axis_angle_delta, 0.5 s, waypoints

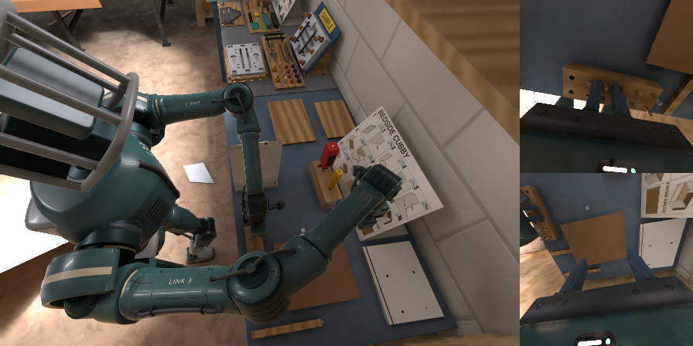R 603 -141 1093, -1 -4 -100, 100 4 -1, 70. L 371 -39 870, 0 0 -100, 0 -100 0, 18. Base. Camera 331 -328 1712, 9 53 -85, 99 -16 1

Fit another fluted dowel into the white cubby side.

right position: 0.0 0.0 0.0; rotation: -0.21 0.98 0.01 0.1
left position: 0.0 0.0 -0.1; rotation: -0.01 -0.03 1.00 0.5; gripper: 0.2
base: 0.0 0.0 0.0
